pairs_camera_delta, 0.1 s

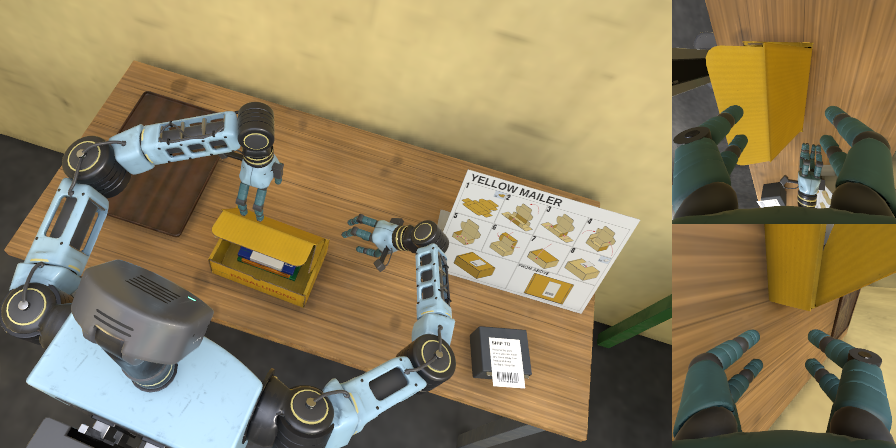R 52 31 1351, -72 -2 69, -56 -57 -60, 49, tips 19 -33 131, 19 33 131, -19 33 131, -19 -33 131. L -161 -63 1150, -8 51 86, 32 -80 50, 85, tips 19 51 131, 19 -50 131, -19 -51 131, -19 51 131. Base. Camera 2085, 10 -47 -88

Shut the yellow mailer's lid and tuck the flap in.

R: position x=-4 y=-4 z=+4 rotation rx=-2.8 ry=-4.5 rz=-0.2 thumb thumb_x=+0 thumb_y=+0 thumb_z=+0 middle middle_x=+0 middle_y=-1 middle_z=+0 ring ring_x=+0 ring_y=-1 ring_z=+0 | L: position x=+16 y=+12 z=-5 rotation rx=-0.6 ry=-1.1 rz=+3.1 grip=+1 thumb thumb_x=+0 thumb_y=+0 thumb_z=+0 index index_x=+0 index_y=+0 index_z=+0 middle middle_x=+0 middle_y=+1 middle_z=+0 ring ring_x=+0 ring_y=+1 ring_z=-1 | base forward=+0 left=+0 turn_left=+0.0
